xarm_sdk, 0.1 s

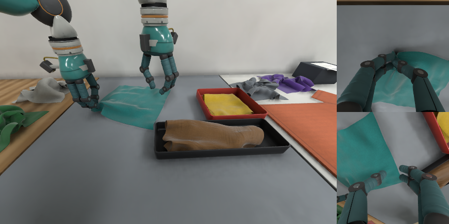R 524 30 89, -1 0 -100, -56 -83 0, 27, tips 0 -23 145, 12 22 146, -12 22 146. L 515 240 34, 0 0 -100, 100 0 0, 0, tips 0 7 146, 12 -4 147, -12 -5 147. Base. Head 0 38. Camera 194 0 248, 79 0 -62, 0 -100 0
right.set_servo_cartesian([524.3, 30.4, 89.3, 180.0, 0.4, -34.1])
right.set_gripper_position(183)
right.move_thumb(0.0, -22.7, 145.4)
right.move_index(11.5, 21.5, 146.3)
right.move_middle(-11.5, 21.6, 146.4)
left.set_servo_cartesian([514.6, 239.8, 33.9, -180.0, 0.0, 90.1])
left.set_gripper_position(0)
left.move_thumb(0.0, 7.5, 145.8)
left.move_index(11.5, -4.3, 147.0)
left.move_middle(-11.5, -4.6, 147.0)
base.move(0.0, 0.0, 0.0)
head.move(0.1, 38.0)

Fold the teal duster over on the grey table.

right.set_servo_cartesian([516.3, 36.4, 88.3, 180.0, 0.4, -42.6])
right.set_gripper_position(187)
right.move_thumb(0.0, -22.4, 145.5)
right.move_index(11.5, 21.9, 146.4)
right.move_middle(-11.5, 21.9, 146.5)
left.set_servo_cartesian([515.6, 243.8, 33.9, -180.0, 0.0, 89.1])
left.set_gripper_position(2)
left.move_thumb(0.0, -10.0, 137.2)
left.move_index(11.5, 9.4, 140.5)
left.move_middle(-11.5, 8.8, 140.5)
base.move(-0.1, 0.1, 0.0)
